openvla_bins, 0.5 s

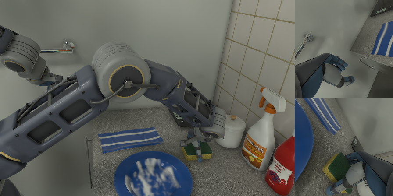R 173 189 786, 10 88 47, -15 -45 88, 81, tips 13 -11 103, 18 89 104, 3 90 105, -11 90 102. L -300 13 713, -4 89 45, -9 45 -89, 31, tips 13 -17 105, 17 -61 106, 3 -60 105, -11 -61 103. Camera 537, 4 -89 -45

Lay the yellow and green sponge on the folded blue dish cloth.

128 128 128 128 128 128 139 128 139 129 127 113 129 128 113 128 128 114 128 128 128 128 128 128 128 97 128 128 128 128 128 128 128 128 128 128 128 128
